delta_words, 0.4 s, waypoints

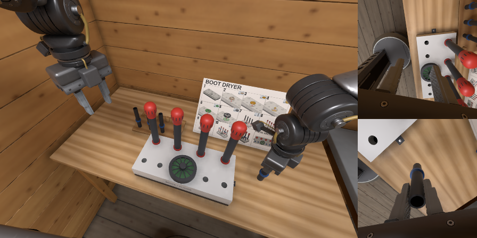R 292 467 233, 13 99 6, 68 -14 72, 21. L -214 272 313, 0 100 0, 60 0 80, 44. Base. Camera 696, 0 73 69, 100 0 0

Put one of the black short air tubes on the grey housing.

R left 126 down 35 near 7 tipaway 1 ccw 2 tipright 1 close 21 L right 1 B500500500
